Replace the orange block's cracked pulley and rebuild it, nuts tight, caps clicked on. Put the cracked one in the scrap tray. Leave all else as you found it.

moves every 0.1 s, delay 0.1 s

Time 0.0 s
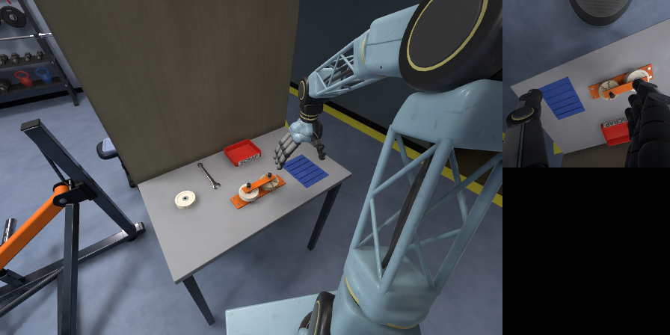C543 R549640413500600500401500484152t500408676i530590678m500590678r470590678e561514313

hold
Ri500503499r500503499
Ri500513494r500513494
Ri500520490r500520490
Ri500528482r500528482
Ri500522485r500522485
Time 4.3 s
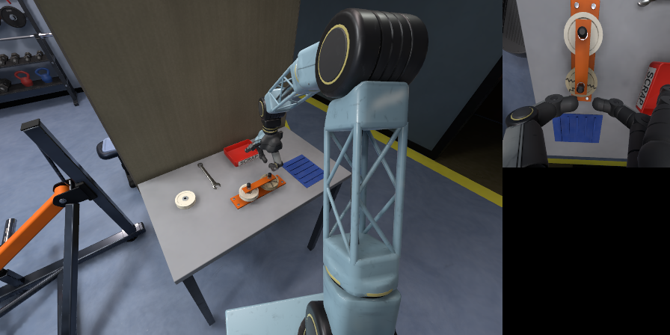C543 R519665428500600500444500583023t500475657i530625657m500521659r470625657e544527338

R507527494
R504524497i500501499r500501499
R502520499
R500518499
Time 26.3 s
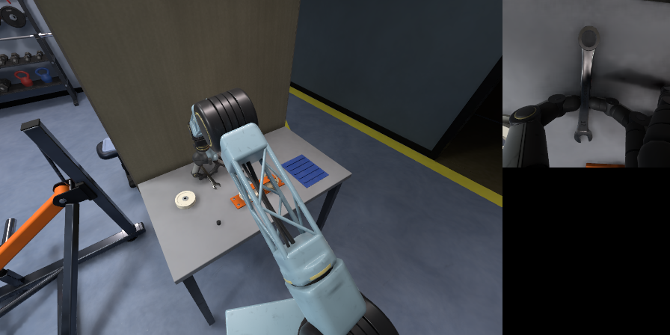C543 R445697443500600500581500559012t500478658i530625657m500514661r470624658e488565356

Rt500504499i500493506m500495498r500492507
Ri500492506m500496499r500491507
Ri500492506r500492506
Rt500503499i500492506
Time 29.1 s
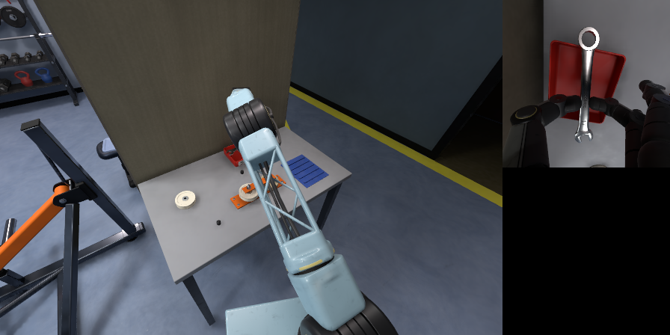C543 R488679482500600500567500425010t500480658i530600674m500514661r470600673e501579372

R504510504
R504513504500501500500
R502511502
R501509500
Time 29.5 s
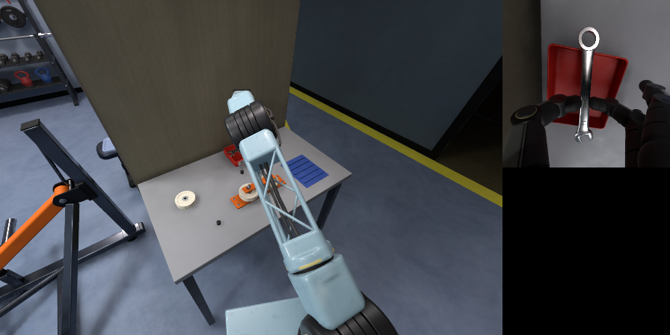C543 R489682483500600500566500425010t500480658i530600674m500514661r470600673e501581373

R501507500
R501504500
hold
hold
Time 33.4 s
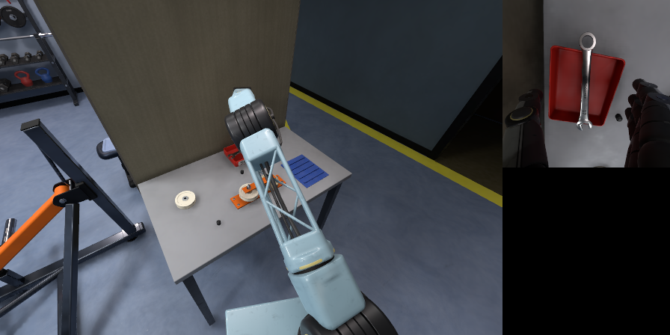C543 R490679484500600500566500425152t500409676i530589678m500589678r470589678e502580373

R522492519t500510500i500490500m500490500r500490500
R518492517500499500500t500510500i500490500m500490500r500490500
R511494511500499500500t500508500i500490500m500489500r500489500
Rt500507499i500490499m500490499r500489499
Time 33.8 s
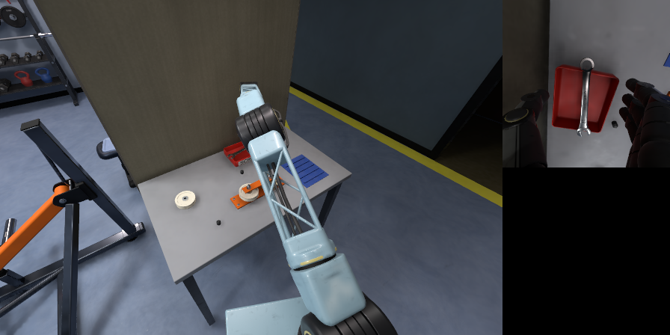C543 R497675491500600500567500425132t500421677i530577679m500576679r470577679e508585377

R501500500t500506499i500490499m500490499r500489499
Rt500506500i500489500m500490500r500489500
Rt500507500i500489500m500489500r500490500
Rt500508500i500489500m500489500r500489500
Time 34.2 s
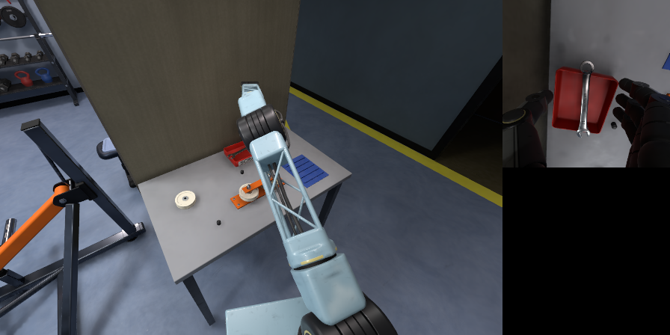C543 R498675491500600500567500426113t500428676i530564678m500564678r470563678e509586378

Rt500509500i500488500m500488500r500488500
Rt500510500i500488500m500488500r500488500
Rt500510499i500488500m500488500r500488500
Rt500510500i500488500m500488500r500488500
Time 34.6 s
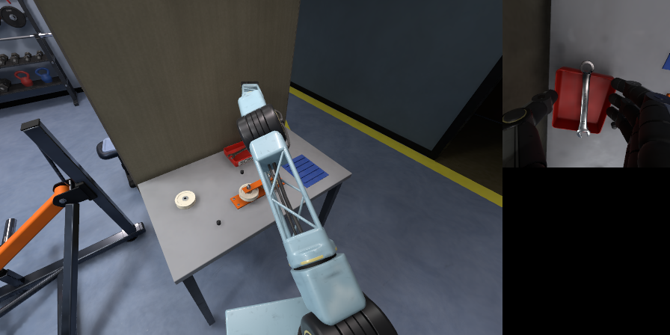C543 R498675491500600500567500426090t500437676i530550678m500550678r470550678e509586378

Rt500510500i500488500m500488500r500488500
Rt500510500i500488500m500488500r500488500
Rt500510500i500488500m500488500r500488500
Rt500511500i500490500m500490500r500490500
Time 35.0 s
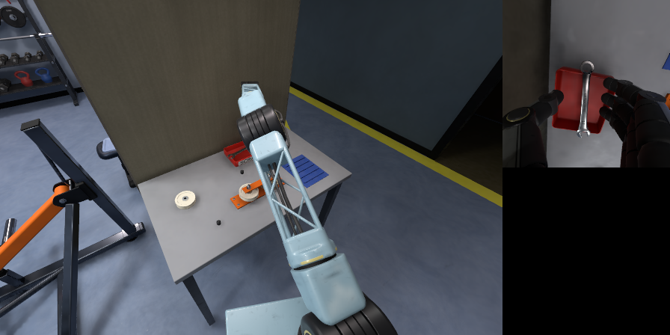C543 R498675491500600500567500426065t500448676i530536678m500536678r470536678e509586378

Rt500512500i500495500m500495500r500495500
Rt500512500i500496500m500496500r500497500
Rt500512500m500498500
Rt500508500i500499500m500499500r500500501
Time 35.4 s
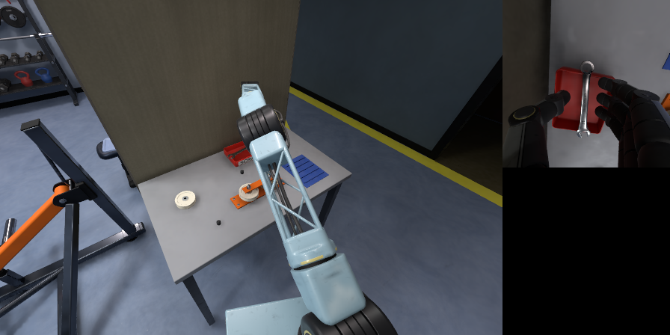C543 R498675491500600500567500426047t500459676i530529678m500529678r470529678e509586378

Rt500503499i500498500m500498500r500497500
Rt500501500i500499500m500499500r500499500
R498503498t500504500i500499500
R494509496t500502500r500499500
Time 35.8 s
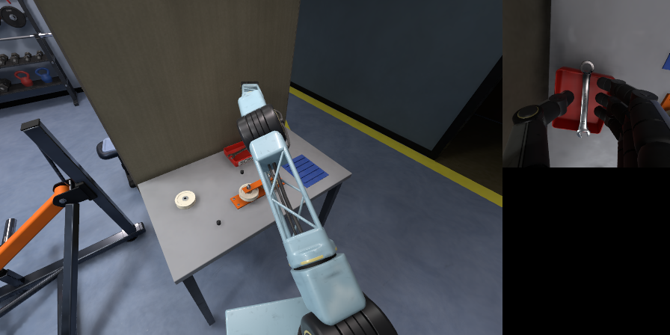C543 R498675491500600500567500426038t500466676i530527678m500527678r470527678e509586378

R493513495t500505499i500498500m500498500r500498500
R495515496t500502500i500501500m500501500r500501500
R498514498i500500499m500499500r500500499
R499514499t500501500i500501500m500501500r500501500
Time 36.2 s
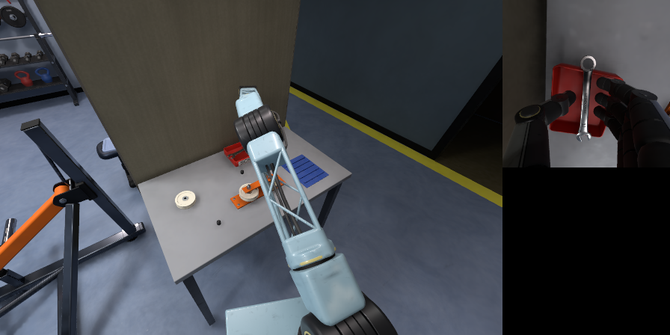C543 R496681490500600500567500426034t500469676i530526678m500526678r470527678e507586378

R499510500m500501500
Rt500501500
hold
Ri500501500
hold
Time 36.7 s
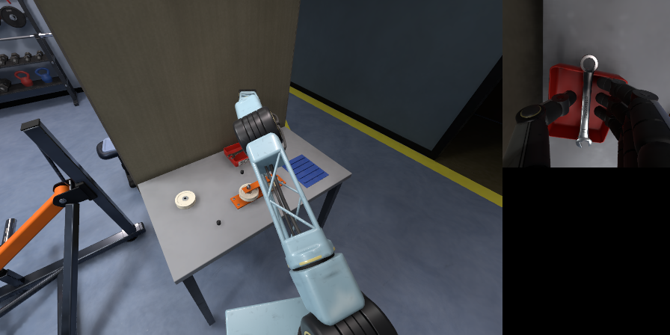C543 R495684490500600500567500426034t500470676i530527678m500527678r470527678e506588378

hold
R500501500i500501501
R500502500
hold
Rt500501500i500499500m500498500r500498500
Rt500504500i500495500m500495500r500495500
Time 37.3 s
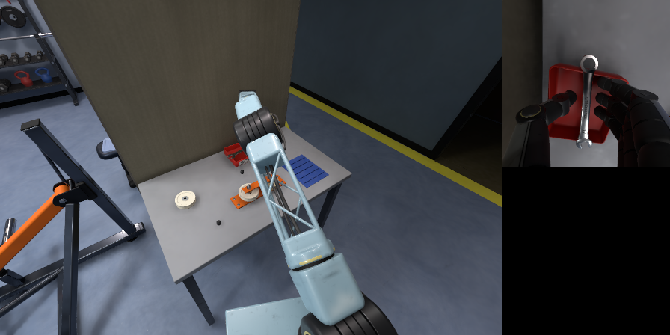C543 R495685490500600500567500426034t500470676i530528679m500527678r470527678e506588378

Ri500494500
Rt500504500i500494500m500495500r500495500
Rt500504500i500494499m500495500r500495500
Rt500504500i500494499m500495500r500495500
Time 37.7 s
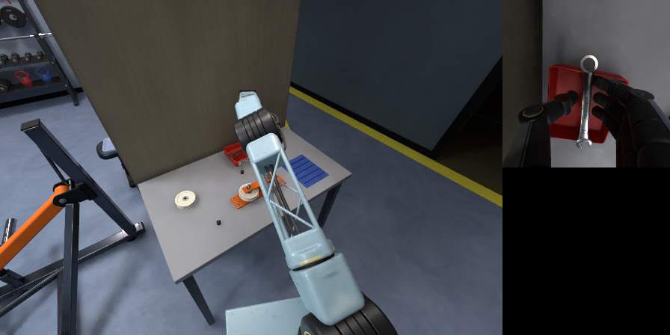C543 R495685490500600500567500426025t500474676i530522678m500522678r470522678e506588378

Rt500504500i500494500m500495500r500495500
Rt500504500m500495500r500495500
Rt500504500i500496500m500495500r500495500
Rt500499500i500495500m500495500r500498500
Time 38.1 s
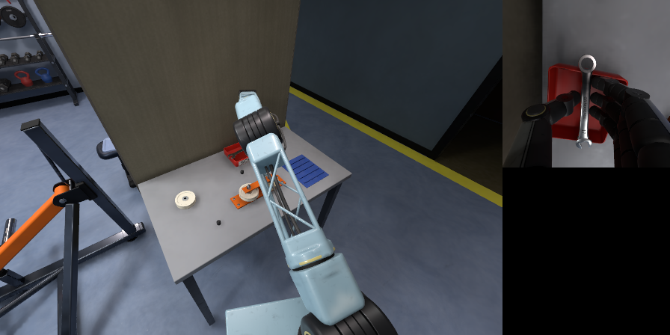C543 R495684490500600500567500426015t500478676i530516678m500517678r470517678e506588378

Rt500505499i500497499m500497499r500497499
Rt500518493i500491496m500492496r500491496
Rt500530486i500487494m500487494r500485494
Rt500532483i500484493m500484493r500483493
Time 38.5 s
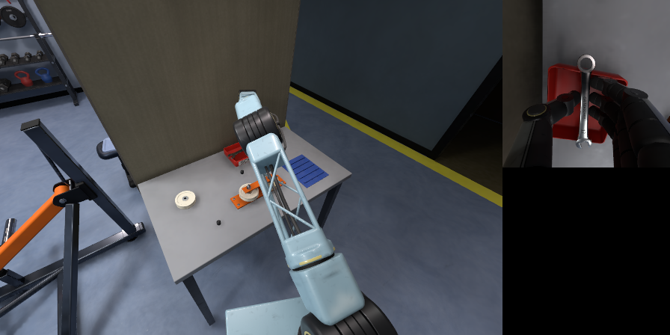C543 R495685490500600500567500426012t500479676i530514678m500515678r470515678e506588378

Ri500483493m500483493r500483493
Rr500482493
Rt500530485
R500500499
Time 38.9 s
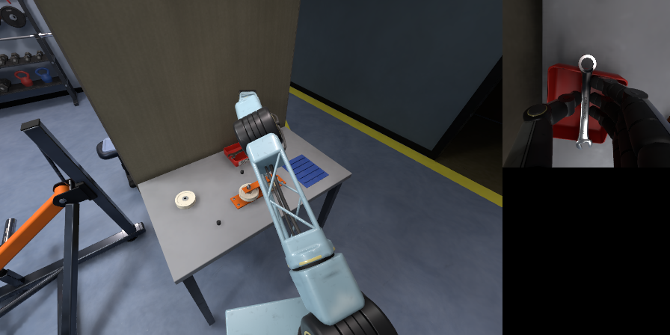C543 R495685490500600500567500426011t500481675i530514678m500515678r470515678e506588378

hold
hold
hold
R500492500
R501484500
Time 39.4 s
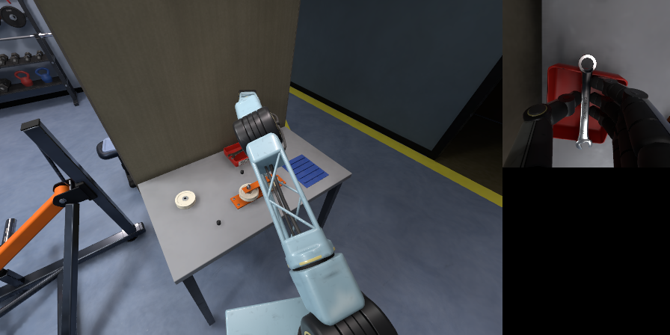C543 R495685489500600500567500426011t500481675i530514678m500515678r470515678e506588378

R505476497500499500500
R512474492500498500500
R526482483500497500500
R539493474499496499500
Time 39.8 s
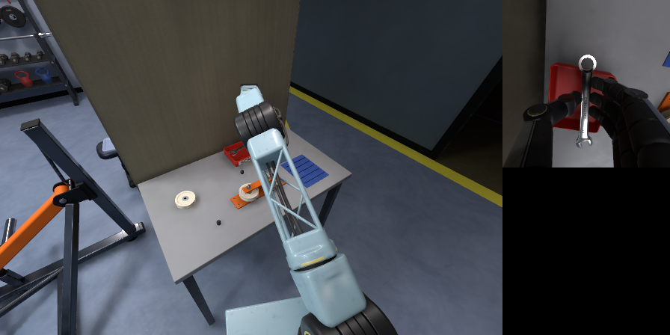C543 R498676487500600500568500427011t500481675i530514678m500515678r470515678e507582376

R547501468499495499500
R548502467499494499500
R548501466499495499500
R547501467498495499500
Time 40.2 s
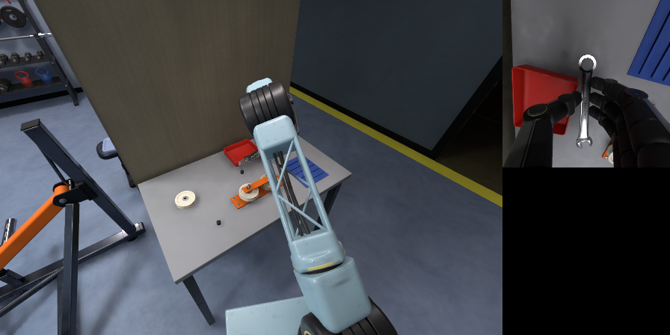C543 R517676475501600500574499432011t500481675i530514678m500515678r470515678e511566369

R547502468498495499500
R546502469499494499500
R539501474499495499500
R530500480499497499500
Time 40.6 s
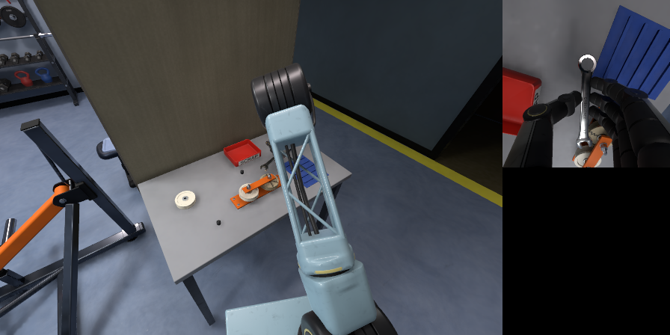C543 R536677462502600499579498438011t500481675i530514678m500515678r470515678e518555363

R516501489
R506500496499499499500
R500499499
hold
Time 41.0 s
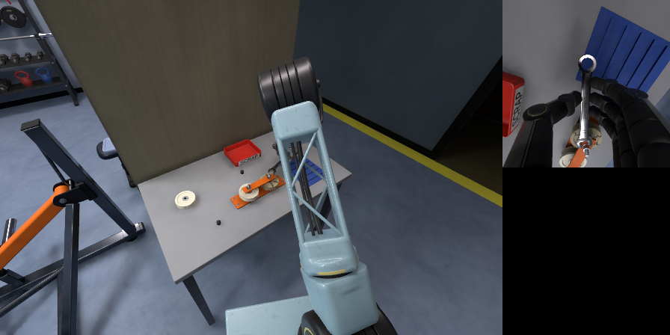C543 R542677458503600498580496440011t500481675i530514678m500515678r470515678e521551361

hold
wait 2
R502501497499503500500
R503502493498506499500
R503503490498507499500
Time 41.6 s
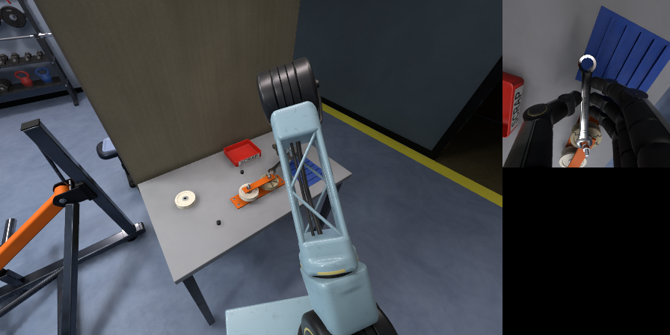C543 R542678458503600497579496439011t500481675i530514678m500515678r470515678e521551361

R502502490498505499500
R500501490
R497500490499501500500
R494499489
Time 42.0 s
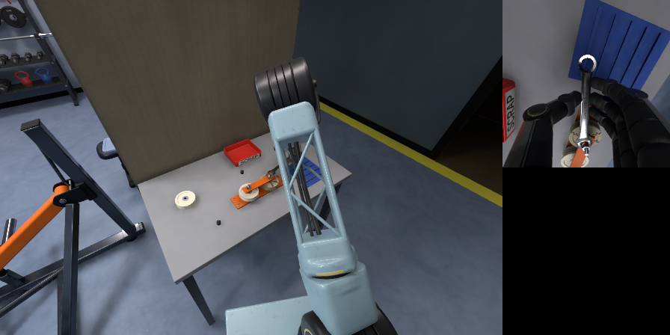C543 R543679454504600495575493434011t500481675i530514678m500515678r470515678e519551360

R495499490
R497500494t500529486r500481492
hold
hold
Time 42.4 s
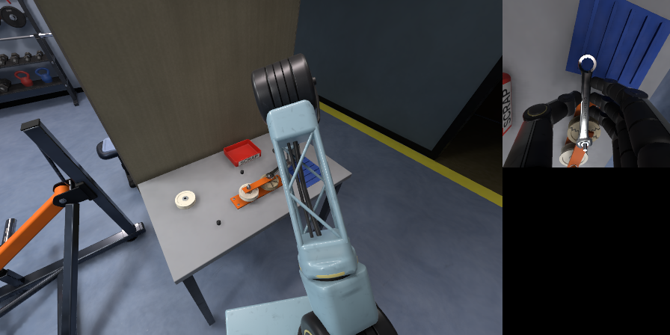C543 R542679450504600495574493433011t500481675i530514678m500515678r470515678e518549358

hold
R495499503500495500500
R491499507500490500500
R487500509500487500500
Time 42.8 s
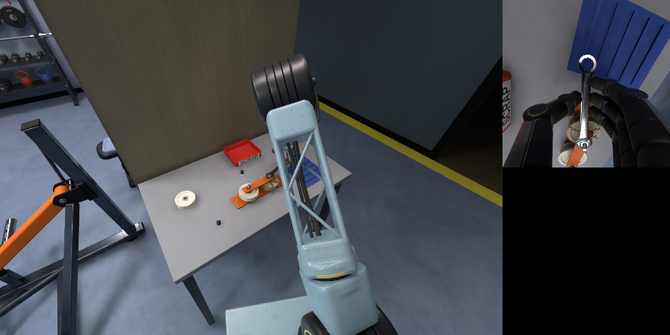C543 R540679451505600495577493437011t500481675i530514678m500515678r470515678e518549358

R486500509500486500500
R484499509500486501500t500528486i500480492m500481492r500481491
R484499509500486501500
R483500508500485501500
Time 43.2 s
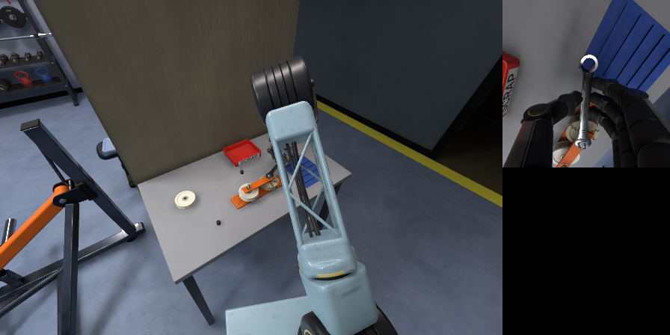C543 R537679453506600495586492450010t500482675i530516678m500516678r470515678e518550359

R483500507500485500500
R483499506500486501500
R484499505500486501500
R484499504500486501500
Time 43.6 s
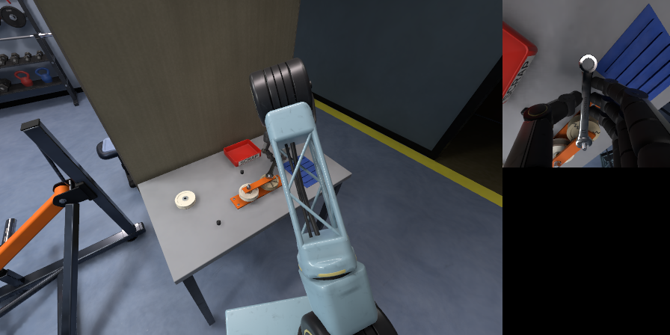C543 R530679456507600496595493471010t500482675i530515678m500515678r470515678e517551360

R483500503500486500500
R484500502500486500500
R485499501500486501500
R486499500500487501500
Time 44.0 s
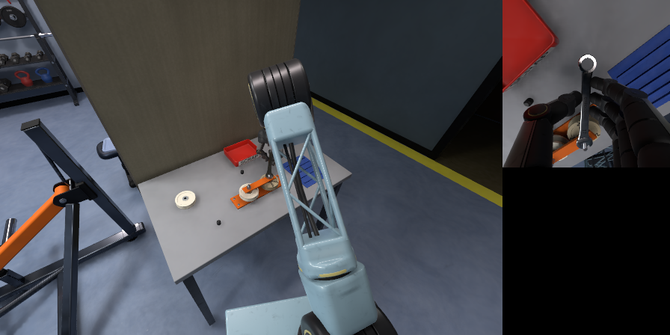C543 R523679457507600498599492491010t500481675i530515678m500515678r470516678e516551359

R486500500500487501500
R485500499500487500500
R487499498500488500500
R492499499500493500500
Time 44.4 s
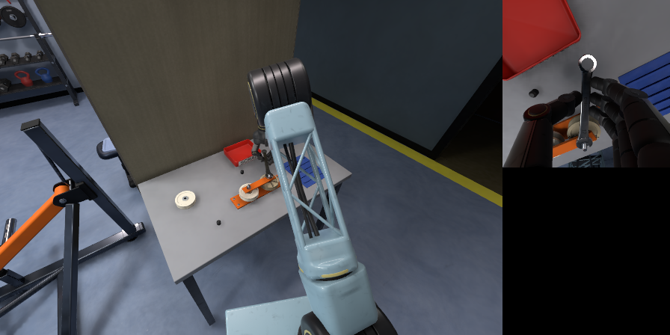C543 R517679457507600500599493509010t500481675i530515678m500515678r470515678e516550359

hold
hold
hold
R501499503500502500500
R502499507500504500500
